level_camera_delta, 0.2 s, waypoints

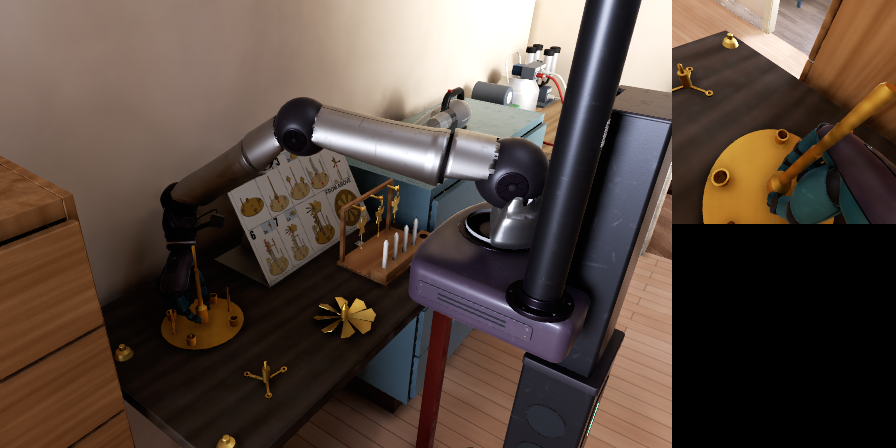R -272 708 887, 35 94 3, -38 17 -91, 9, tips 15 28 124, 15 62 125, 7 43 68, -10 40 60, -21 40 55. Base. Camera 740, 1 49 87, 100 -2 0

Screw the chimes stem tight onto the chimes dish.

R499500501500557500491t502521493i503481493m500500497r500501498l500500499 B500500500
